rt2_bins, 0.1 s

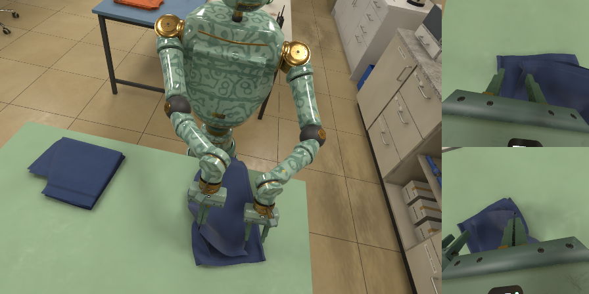R 634 23 954, 41 -2 -91, 1 -100 3, 2. L 624 212 884, 41 3 -91, 4 -100 -2, 45. Base. Camera 1045 30 1756, -68 1 -74, -14 98 14

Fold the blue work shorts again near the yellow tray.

0 128 128 128 128 128 128 253 128 124 123 128 127 134 151 128 128 128
